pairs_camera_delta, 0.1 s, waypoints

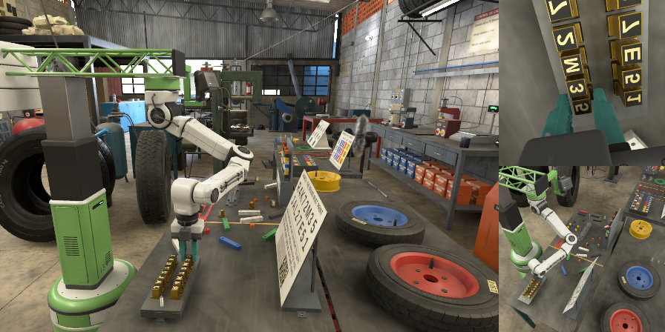R -194 293 955, -1 97 25, -100 -2 4, 26. Base. Camera 588, 1 -97 -25

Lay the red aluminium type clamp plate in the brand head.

position x=+0 y=-15 z=-4 rotation rx=-0.3 ry=-0.7 rz=-0.4 | base forward=+0 left=+0 turn_left=+0.0
